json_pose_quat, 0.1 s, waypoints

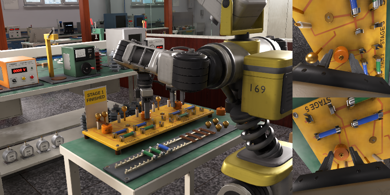R 518 -236 54, 0 0 -100, 7 100 0, 51. L 516 -26 54, 0 0 -100, -86 51 0, 51. Base. Camera -460 820 483, 73 -63 -27, -66 -75 -3
{"right": {"position": [0.518, -0.236, 0.054], "rotation": [0.002, -0.038, -0.999, -0.002], "gripper": 0.051}, "left": {"position": [0.516, -0.026, 0.054], "rotation": [0.001, -0.496, 0.869, -0.001], "gripper": 0.051}, "base": [0.000, 0.000, 0.000]}

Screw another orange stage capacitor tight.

{"right": {"rotation": [0.002, -0.081, -0.997, -0.003], "gripper": 0.040}, "left": {"rotation": [0.001, -0.445, 0.895, -0.001], "gripper": 0.040}, "base": [0.000, 0.000, 0.001]}
